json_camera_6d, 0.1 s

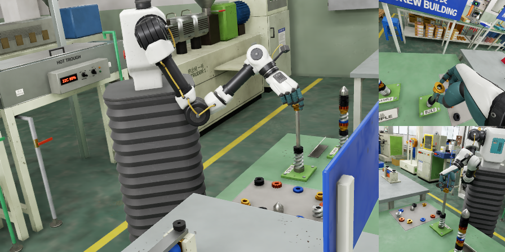R 378 -73 1497, 42 80 43, 39 26 -88, 17, tips 15 25 124, 16 69 125, 6 45 63, -10 43 56, -22 42 51. Base. Camera 728, -11 -94 -33
{"arm": {"position": [0.378, -0.073, 1.497], "rotation": [0.819, -0.537, 0.201, 0.390, 0.263, -0.883], "gripper": 0.017, "thumb": [0.015, 0.025, 0.124], "index": [0.016, 0.069, 0.125], "middle": [0.006, 0.045, 0.063], "ring": [-0.010, 0.043, 0.056], "little": [-0.022, 0.042, 0.051]}, "base": [0.000, 0.000, 0.000]}

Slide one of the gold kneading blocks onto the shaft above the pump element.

{"arm": {"position": [0.381, -0.039, 1.509], "rotation": [0.819, -0.538, 0.200, 0.389, 0.263, -0.883], "gripper": 0.002, "thumb": [0.016, 0.038, 0.121], "index": [0.017, 0.056, 0.122], "middle": [0.006, 0.045, 0.062], "ring": [-0.010, 0.043, 0.056], "little": [-0.022, 0.042, 0.051]}, "base": [0.000, 0.000, 0.000]}
